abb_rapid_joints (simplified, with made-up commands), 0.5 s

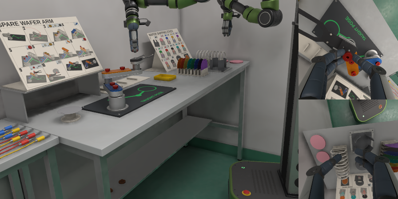R joints 40 -14 131 -38 -99 -121, 263 -461 230, 0 0 -100, 37 93 0, 31, tips 0 -25 145, 12 24 146, -12 24 147. L joints -3 47 46 -38 -107 -75, 704 254 238, 0 0 -100, -33 94 0, 15, tips 0 17 145, 12 -16 146, -12 -15 147. Torso joints 816. Base. Camera 299 1546 403, 25 -92 -30, -97 -24 -6
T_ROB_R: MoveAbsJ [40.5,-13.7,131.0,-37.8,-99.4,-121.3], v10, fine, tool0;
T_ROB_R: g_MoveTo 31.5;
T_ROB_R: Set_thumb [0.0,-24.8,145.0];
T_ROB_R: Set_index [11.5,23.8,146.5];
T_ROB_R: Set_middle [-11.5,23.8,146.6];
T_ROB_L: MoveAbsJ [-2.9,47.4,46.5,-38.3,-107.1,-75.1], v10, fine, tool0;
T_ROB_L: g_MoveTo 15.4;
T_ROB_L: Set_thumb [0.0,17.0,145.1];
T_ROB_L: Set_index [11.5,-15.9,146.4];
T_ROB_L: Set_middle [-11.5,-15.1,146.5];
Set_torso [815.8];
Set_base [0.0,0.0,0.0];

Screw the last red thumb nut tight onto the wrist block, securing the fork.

T_ROB_R: g_MoveTo 31.2;
T_ROB_R: Set_thumb [0.0,-24.9,145.0];
T_ROB_R: Set_index [11.5,24.1,146.9];
T_ROB_R: Set_middle [-11.5,23.6,146.9];
T_ROB_L: MoveAbsJ [-2.3,48.6,42.8,-37.8,-105.6,-73.0], v30, fine, tool0;
T_ROB_L: g_MoveTo 0.7;
T_ROB_L: Set_thumb [0.0,7.9,141.4];
T_ROB_L: Set_index [11.5,-7.8,143.7];
T_ROB_L: Set_middle [-11.5,-6.3,143.6];
Set_base [0.1,0.1,0.0];
